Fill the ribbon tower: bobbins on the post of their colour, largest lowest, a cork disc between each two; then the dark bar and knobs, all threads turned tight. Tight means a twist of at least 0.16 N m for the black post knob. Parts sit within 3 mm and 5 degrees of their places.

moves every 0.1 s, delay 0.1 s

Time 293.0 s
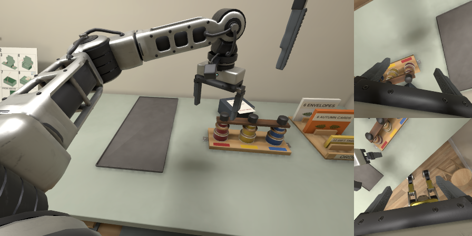C535 R550521305500600500579500439110e581488243 L527566354500600501425500567110e457525341 E537535

hold
hold
hold
hold
hold
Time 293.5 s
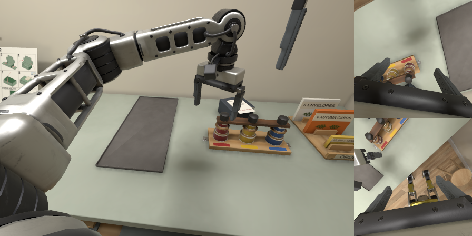C535 R550521305500600500579500439110e581488243 L527566354500600500425500567110e457525341 E537535

hold
hold
hold
hold
hold
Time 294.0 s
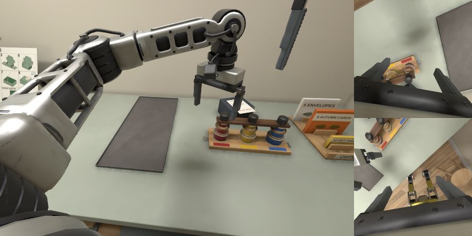C535 R550521305500600500579500439110e581488243 L527566354500600500425500567110e457525341 E537535

done
